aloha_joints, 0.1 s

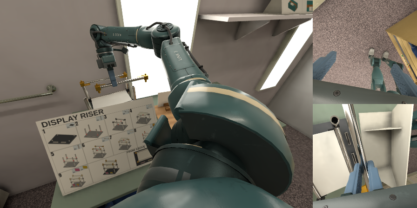R joints 118 55 -124 60 -59 105 127, 468 -450 289, -28 21 -94, -76 54 35, 13. L joints 119 68 -107 107 -77 97 -142, 415 339 300, 0 0 -100, 0 -100 0, 110. Torso joints 482. Base. Head -64 38. Camera 67 -78 572, 34 -70 -62, -90 -44 0
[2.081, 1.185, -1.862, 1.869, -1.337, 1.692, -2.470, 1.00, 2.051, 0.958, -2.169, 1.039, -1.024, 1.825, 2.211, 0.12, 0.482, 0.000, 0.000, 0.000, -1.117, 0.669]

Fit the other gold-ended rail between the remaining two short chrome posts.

[2.081, 1.185, -1.862, 1.869, -1.337, 1.692, -2.470, 1.00, 1.989, 0.859, -2.147, 0.939, -0.993, 1.814, 2.208, 0.00, 0.482, 0.000, 0.000, 0.000, -1.117, 0.669]
